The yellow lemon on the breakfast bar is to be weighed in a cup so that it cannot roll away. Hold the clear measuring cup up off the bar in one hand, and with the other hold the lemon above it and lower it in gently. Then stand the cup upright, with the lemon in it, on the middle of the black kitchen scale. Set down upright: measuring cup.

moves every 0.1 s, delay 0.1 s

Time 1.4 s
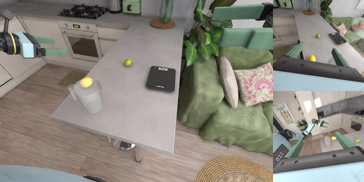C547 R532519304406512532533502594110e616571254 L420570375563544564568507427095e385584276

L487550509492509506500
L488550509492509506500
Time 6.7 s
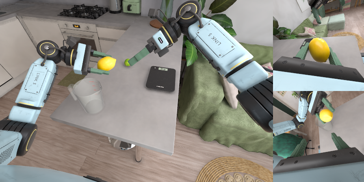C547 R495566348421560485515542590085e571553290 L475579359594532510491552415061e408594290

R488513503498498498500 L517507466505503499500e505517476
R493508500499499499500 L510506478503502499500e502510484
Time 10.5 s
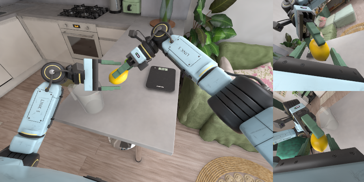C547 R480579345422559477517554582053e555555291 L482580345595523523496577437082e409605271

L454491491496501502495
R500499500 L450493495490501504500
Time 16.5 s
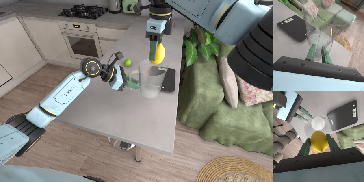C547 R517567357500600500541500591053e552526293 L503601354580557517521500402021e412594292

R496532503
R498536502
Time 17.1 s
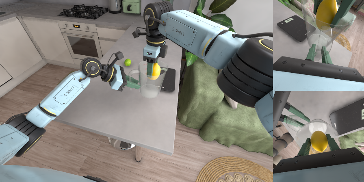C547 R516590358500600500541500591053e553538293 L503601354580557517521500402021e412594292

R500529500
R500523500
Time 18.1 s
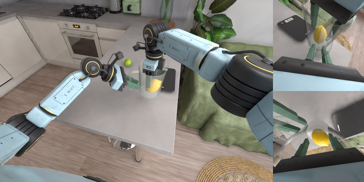C547 R516598358500600499541500591067e552542293 L503601354580558517521500402021e412594292

R500455500
R500451499501500501500 L501500502
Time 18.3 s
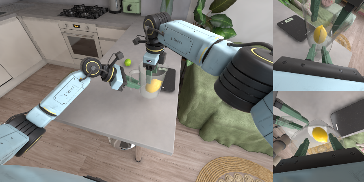C547 R516591358500600500541500591067e553540293 L503601354580558517521500402021e412594292

R499452496502500505500e518483499 L507503512500498499500
R500458491504500510500 L516506523500496499500
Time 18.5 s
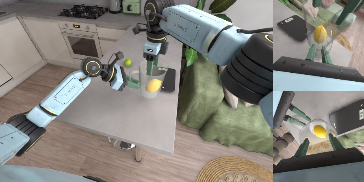C547 R516580358499600501541500591067e554534293 L504601355580558517521500402021e412594293

R502469485506500514500 L525507534500493499500
R504479478507500516500 L529505542501490499500
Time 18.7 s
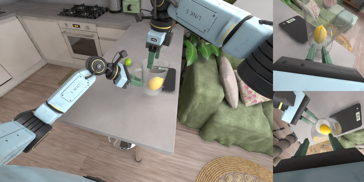C547 R516571356490599505541500591067e561531293 L508602361579558520525500403021e416594295

R504488472507500518500 L531505545501488499500
R504492469507500518500 L531505546500486499500
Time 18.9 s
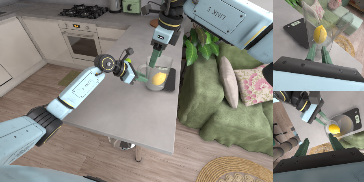C547 R517567351478597511541499591067e573533292 L514604370578557526532500405021e424594299

R505495467507500517500 L529509544500485499500e544492513
R505497466506500516500 L525514538501485500500
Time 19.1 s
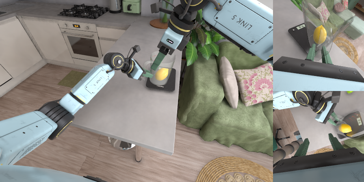C547 R518565342463591518541499591067e591541285 L523606382574558536544499410021e437591305

R505499471504500512500 L516519525501487500500
R503500479502499508500e519518486 L507521513501491499500
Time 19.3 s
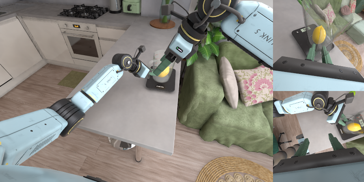C547 R519565337456588521541499591067e595544283 L526609388570558542551500414021e442591306

R500500489501499504500 L501515505
R499501496
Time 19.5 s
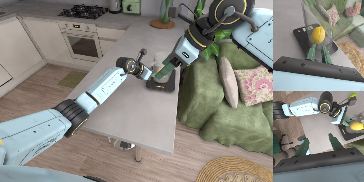C547 R520565333452585522541500591067e600547280 L528614390568557546556500417021e445591305

L500499500
L500499500
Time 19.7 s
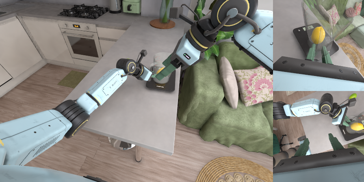C547 R520565333452585522541500591067e601548279 L528614390568557546556500417021e446591305

hold
L502500501
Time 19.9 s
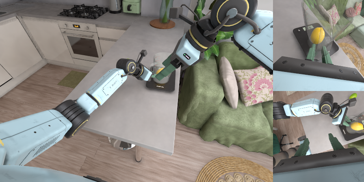C547 R520565333452585522541500591067e601548279 L528614390568557546556500417021e446591305

L504501501
L505502500
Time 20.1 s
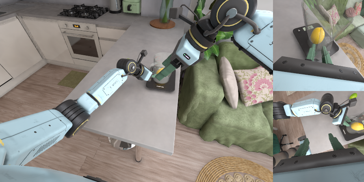C547 R520565333452585521540500591067e601548279 L528615390568557546556500417021e447591305

L502504500
L500505500
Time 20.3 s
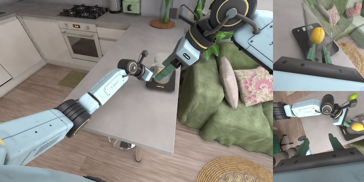C547 R520565333452585521540500591067e601548279 L529615390568557546556500417021e447591305

L499506499
L500499500
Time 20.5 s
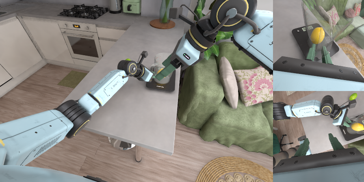C547 R520565333452585521540500591067e601548279 L529616390569556547556500417021e447591305

hold
hold
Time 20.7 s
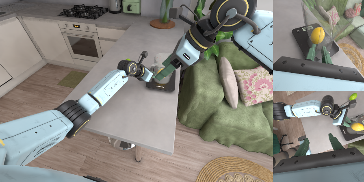C547 R520565333452585521540500591067e601548279 L529615390568557546556500417021e447591305

hold
hold
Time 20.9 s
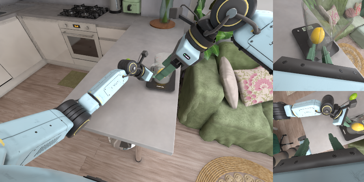C547 R520565333452585521540500591067e601548279 L529615390568557546556500417021e447591305

hold
L500500499500500501514
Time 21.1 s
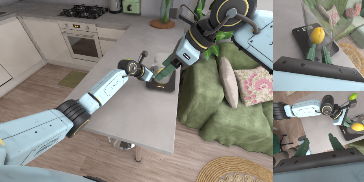C547 R520565333452585521540500591067e601548279 L529615390568557546556500417021e447591305

hold
hold
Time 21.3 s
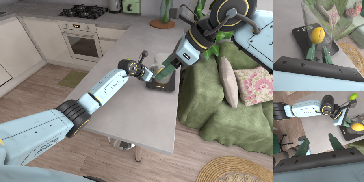C547 R520565333452585521540500591067e601548279 L529615390568557546556500417035e447591305

hold
L497498498499499500524
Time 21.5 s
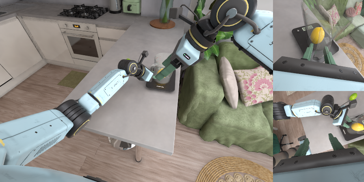C547 R520565333452585521540500591067e601548279 L529615390568557546556500417035e447591305

L489491493
L480484487500500500500
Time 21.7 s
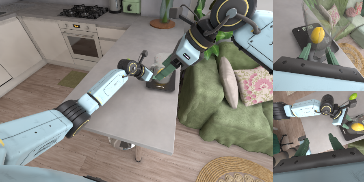C547 R520565333452585521540500591067e601548279 L528615389568558546557500418057e447591305

L474479483
L472476481
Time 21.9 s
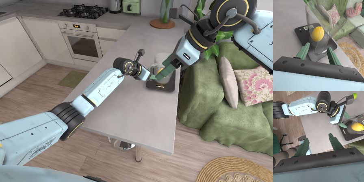C547 R520565333452585521540500591067e601548279 L523611386568557546557500418059e442593303

L471475480
L471476480
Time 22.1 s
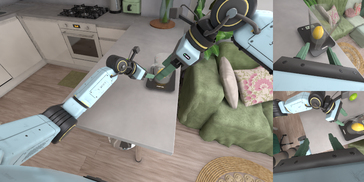C547 R520565333452585521540500591067e601548279 L515604381567557546557500418059e432595301

L474478482
L480483487
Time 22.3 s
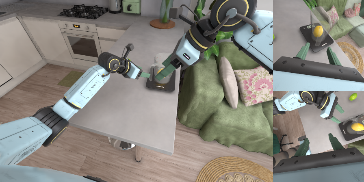C547 R520565333452585521540500591067e601548279 L511600378568557546557500418059e429595300

L490492493
hold
